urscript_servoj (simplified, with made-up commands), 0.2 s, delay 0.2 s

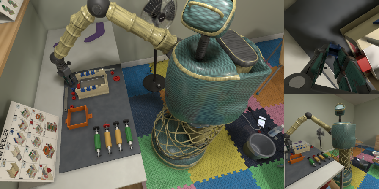R joints 128 11 -5 84 -4 -44 128, 848 -378 58, 0 1 -100, -68 73 1, 23. Torso joints 553. Base. Camera 434 568 1012, -9 -58 -81, -98 20 -4
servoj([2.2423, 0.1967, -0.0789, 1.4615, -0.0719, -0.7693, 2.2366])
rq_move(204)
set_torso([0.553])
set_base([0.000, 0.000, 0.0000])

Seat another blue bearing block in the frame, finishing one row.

servoj([2.3486, 0.2359, -0.0346, 1.4763, -0.1792, -0.8686, 2.0330])
rq_move(228)
set_torso([0.555])
set_base([0.000, 0.000, -0.0003])
